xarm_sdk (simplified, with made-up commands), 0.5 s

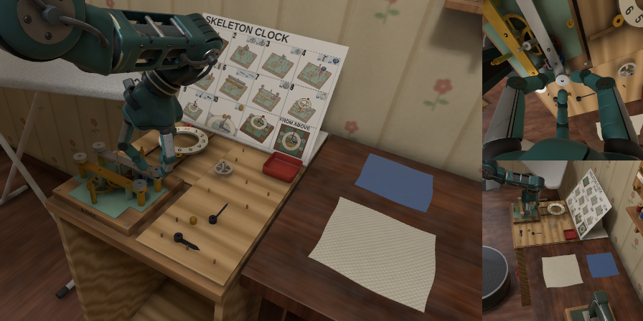R 426 143 851, 0 -1 -100, 85 -52 0, 30, tips 0 -24 153, 20 12 153, -20 12 153. Base. Camera 169 -356 1263, 56 59 -58, 76 -64 9
arm.set_servo_cartesian([426.1, 143.1, 851.3, -180.0, 0.4, 58.7])
arm.set_gripper_position(175)
arm.move_thumb(0.0, -23.7, 152.6)
arm.move_index(20.3, 11.7, 152.9)
arm.move_middle(-20.3, 11.7, 152.6)
base.move(0.0, 0.0, 0.0)

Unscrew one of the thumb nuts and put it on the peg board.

arm.set_servo_cartesian([425.4, 143.0, 850.6, -180.0, 0.0, -6.8])
arm.set_gripper_position(173)
arm.move_index(20.0, 12.0, 153.0)
arm.move_middle(-20.2, 11.9, 152.6)
base.move(-0.1, 0.0, 0.0)
